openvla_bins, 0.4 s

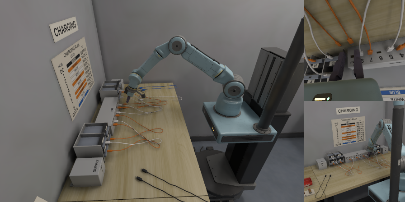R -171 -3 1189, -36 79 50, 2 54 -84, 22. Base. Camera 707, -2 -84 -54

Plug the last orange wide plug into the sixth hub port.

123 137 138 128 113 118 79 128 128 128
